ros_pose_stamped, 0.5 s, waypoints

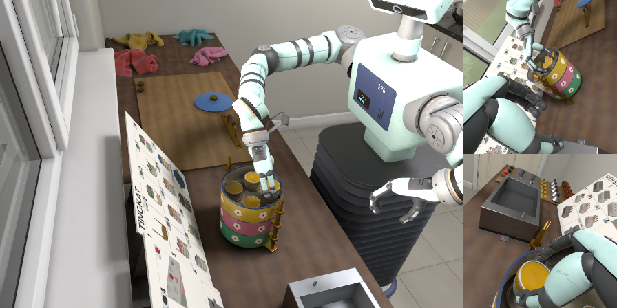R 472 179 171, -33 12 -94, 35 94 0, 37, tips 14 13 105, 18 63 105, 4 64 106. L 316 400 274, 6 -6 -100, -70 71 -9, 38, tips 13 -14 104, 18 -65 105, 4 -65 105. Base. Camera 781 778 796, -24 -74 -62, -96 27 5
right_pose: {position: {x: 0.4723, y: 0.1786, z: 0.1708}, orientation: {x: -0.176, y: -0.968, z: -0.030, w: 0.175}}
right_gripper: {position: 0.0374}
right_thumb: {thumb_x: 0.0136, thumb_y: 0.0133, thumb_z: 0.1048}
right_index: {index_x: 0.0178, index_y: 0.0627, index_z: 0.1054}
right_middle: {middle_x: 0.0037, middle_y: 0.0638, middle_z: 0.1056}
left_pose: {position: {x: 0.3156, y: 0.3999, z: 0.2739}, orientation: {x: -0.378, y: 0.925, z: -0.040, w: 0.015}}
left_gripper: {position: 0.0376}
left_thumb: {thumb_x: 0.0129, thumb_y: -0.0144, thumb_z: 0.1043}
left_index: {index_x: 0.0177, index_y: -0.0647, index_z: 0.1055}
left_middle: {middle_x: 0.0036, middle_y: -0.0646, middle_z: 0.1051}
base: {forward: 0.0000, left: 0.0000, turn_left: 0.000}

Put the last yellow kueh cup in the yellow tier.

right_pose: {position: {x: 0.4719, y: 0.1770, z: 0.1653}, orientation: {x: -0.176, y: -0.973, z: -0.028, w: 0.148}}
right_gripper: {position: 0.0227}
right_thumb: {thumb_x: 0.0146, thumb_y: 0.0252, thumb_z: 0.1035}
right_index: {index_x: 0.0174, index_y: 0.0561, index_z: 0.1044}
right_middle: {middle_x: 0.0033, middle_y: 0.0586, middle_z: 0.1044}
left_pose: {position: {x: 0.3158, y: 0.3997, z: 0.2739}, orientation: {x: -0.378, y: 0.925, z: -0.040, w: 0.015}}
left_gripper: {position: 0.0378}
left_thumb: {thumb_x: 0.0131, thumb_y: -0.0141, thumb_z: 0.1044}
left_index: {index_x: 0.0177, index_y: -0.0646, index_z: 0.1055}
left_middle: {middle_x: 0.0036, middle_y: -0.0650, middle_z: 0.1053}
base: {forward: 0.0000, left: 0.0001, turn_left: 0.000}
